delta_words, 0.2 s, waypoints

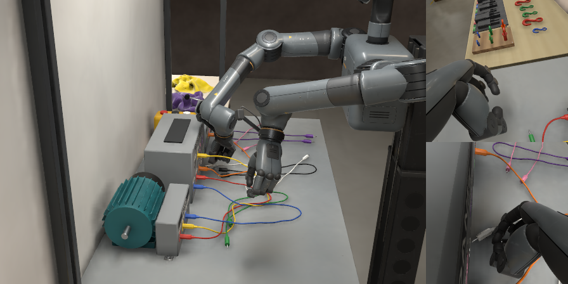R 11 814 1665, -38 92 -7, 51 27 82, 0, tips 17 39 108, 24 50 109, 6 44 69, -13 41 62. L 101 645 1165, -36 93 10, -19 -17 97, 9, tips 17 -28 107, 26 -65 109, 6 -43 75, -13 -40 66. Base. Camera 847, 0 40 92, 100 -1 0

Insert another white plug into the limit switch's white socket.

R right 27 up 17 near 3 tipaway 0t500496500i501506500m500500502r500499502 L right 0 open 1t500500500i500501500m500500499r500500500 B500500500
